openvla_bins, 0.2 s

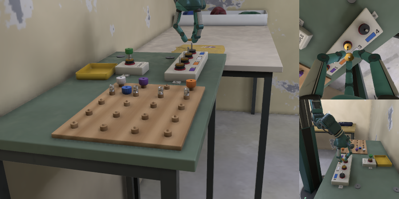R 142 -212 1128, 4 94 33, 100 -2 -6, 22, tips 0 -19 152, 17 10 153, -17 10 152. Base. Camera 292, -4 -94 -34

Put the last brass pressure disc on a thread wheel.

133 118 156 129 136 132 13 128 128 128 128 128 128 128 128 128 128 128 128
